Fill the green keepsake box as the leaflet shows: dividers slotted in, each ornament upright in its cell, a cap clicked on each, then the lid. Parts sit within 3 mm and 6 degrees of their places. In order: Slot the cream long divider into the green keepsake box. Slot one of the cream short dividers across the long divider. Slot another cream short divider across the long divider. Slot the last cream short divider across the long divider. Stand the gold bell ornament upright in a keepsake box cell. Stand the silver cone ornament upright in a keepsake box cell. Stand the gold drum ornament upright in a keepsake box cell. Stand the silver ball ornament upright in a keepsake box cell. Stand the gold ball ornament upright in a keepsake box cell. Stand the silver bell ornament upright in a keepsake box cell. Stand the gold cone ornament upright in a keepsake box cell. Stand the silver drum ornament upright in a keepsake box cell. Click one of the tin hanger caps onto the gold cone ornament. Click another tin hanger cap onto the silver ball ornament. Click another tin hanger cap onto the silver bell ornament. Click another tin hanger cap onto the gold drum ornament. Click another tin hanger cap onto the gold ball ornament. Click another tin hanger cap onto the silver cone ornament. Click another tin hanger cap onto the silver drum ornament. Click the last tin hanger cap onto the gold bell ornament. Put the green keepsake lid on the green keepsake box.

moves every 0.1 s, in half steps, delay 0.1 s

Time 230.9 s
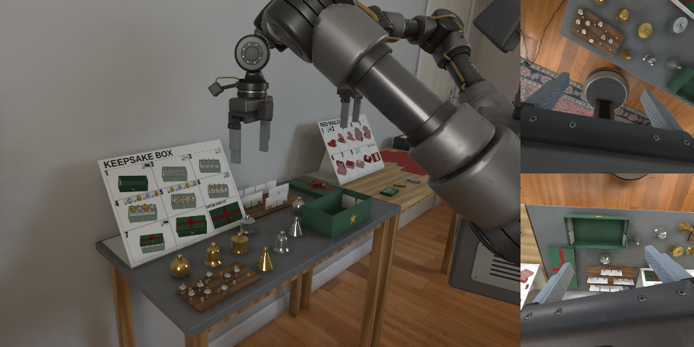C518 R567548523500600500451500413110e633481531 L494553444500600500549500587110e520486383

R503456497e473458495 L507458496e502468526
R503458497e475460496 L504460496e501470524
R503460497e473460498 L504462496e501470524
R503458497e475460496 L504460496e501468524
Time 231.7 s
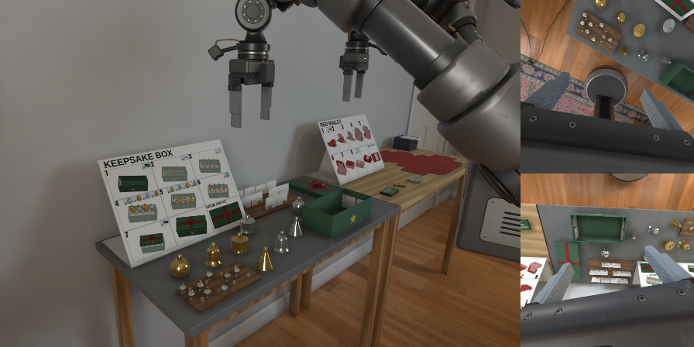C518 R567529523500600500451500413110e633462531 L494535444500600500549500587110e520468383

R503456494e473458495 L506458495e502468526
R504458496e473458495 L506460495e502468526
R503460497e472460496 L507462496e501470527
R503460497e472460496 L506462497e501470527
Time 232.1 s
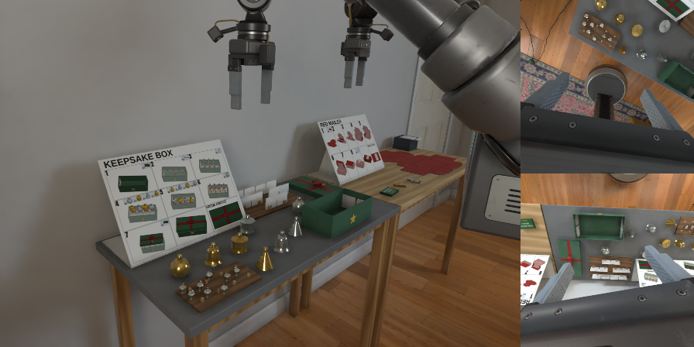C518 R567521523500600500451500413110e633453531 L494527444500600500549500587110e520458383

R503458497e472460496 L506460497e502468528
R503456497e472458496 L504460496e501468527
R504458496e472458496 L507462496e501468527
R504464496e472462499 L507466496e496472525
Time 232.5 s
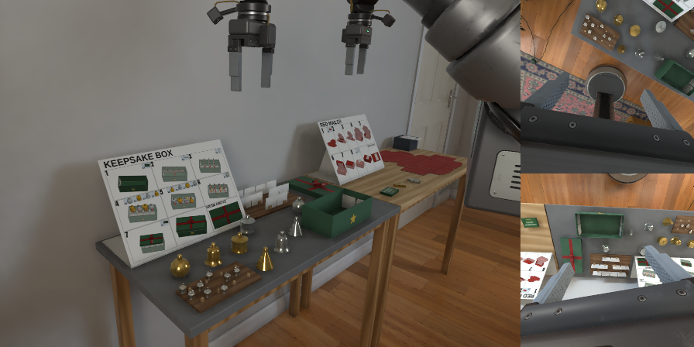C518 R567511523500600500451500413110e633444531 L494517444500600500549500587110e520449383

R504474496e472468499 L506474495e496478525
R503486497e470482498 L506488495e496492525
L504498496
hold
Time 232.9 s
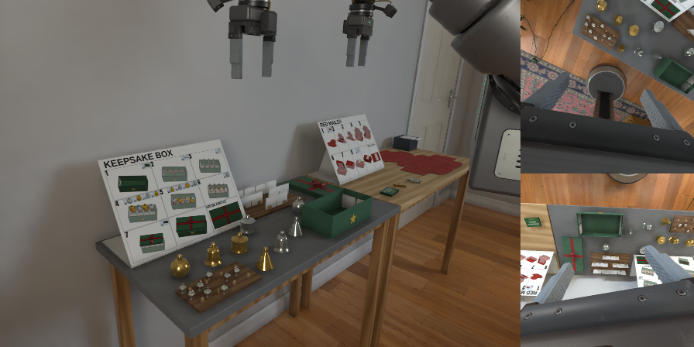C518 R568506523500600500451500413110e633437532 L494512444500600500549500587110e519442382

hold
hold
hold
B502500505
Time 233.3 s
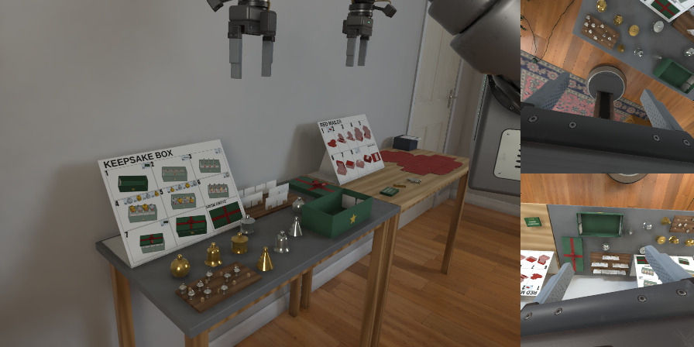C518 R567506523500600500451500413110e633437532 L494512444500600500549500587110e519442382

B505500516
B509500530
R495502494 L499506493 B513501543
B517501555
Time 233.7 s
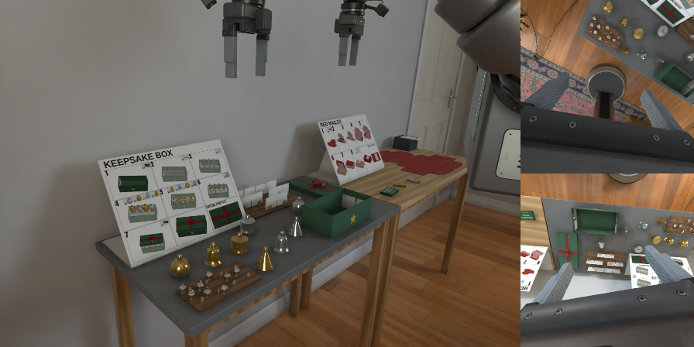C518 R558506521500600500456500410110e625437533 L490511437499600500544500590110e518442378

R493500490 B520501562
L500506489 B523501569
B524502574
B524502576
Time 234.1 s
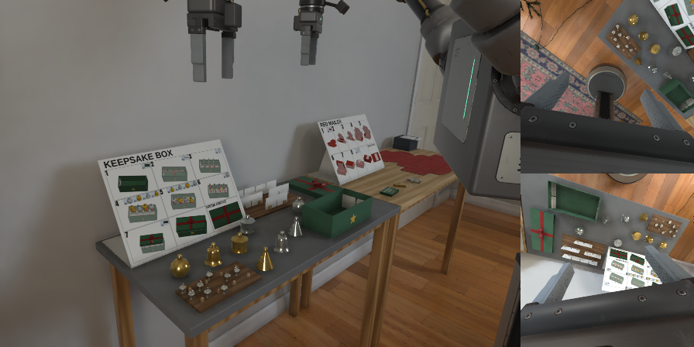C518 R527506507500600500475500403110e593437532 L477512411500600500525500597110e516442361

R506500495 B523502574
B522502569
B520502563
B518502554
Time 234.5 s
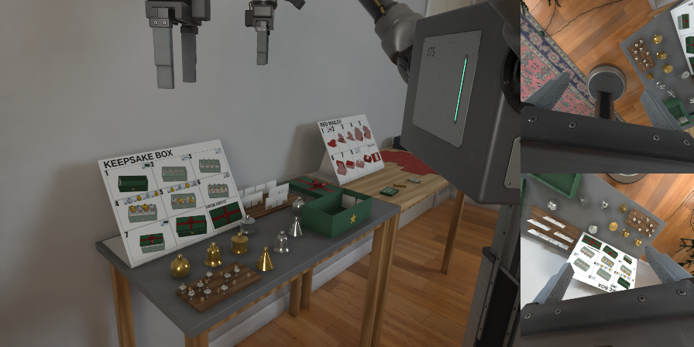C518 R500506487500600500494500400110e555437524 L469512384500600500506500600110e519442340

R508502500 B515501544
L508502503 B510501532
B506501520
R500502506 L500502506
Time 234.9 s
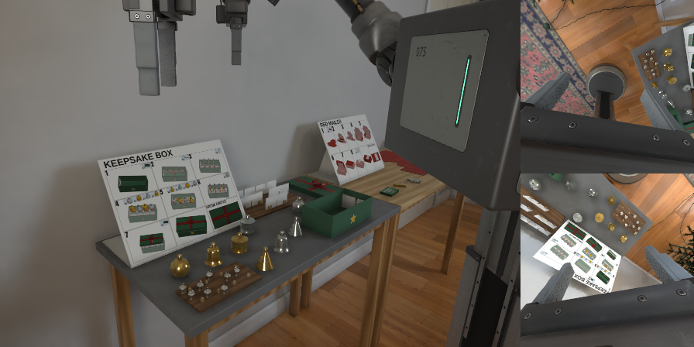C518 R484506470500600500509500400110e532437514 L468512363500600500491500600110e522443328

L490504504
R489506502 L486506502
L492504500500500500500
hold
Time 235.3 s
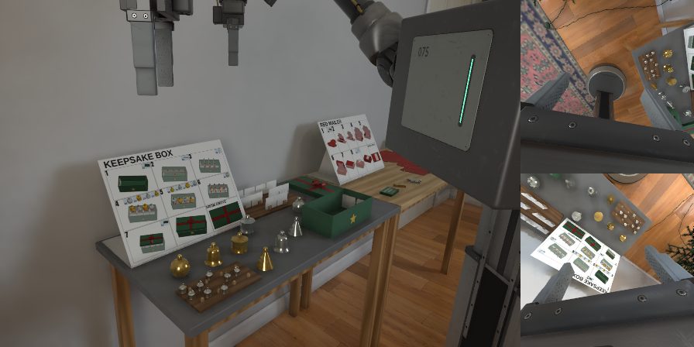C518 R482507470500600500509500400110e528437511 L467512363500600500491500600110e521444330

hold
hold
hold
hold
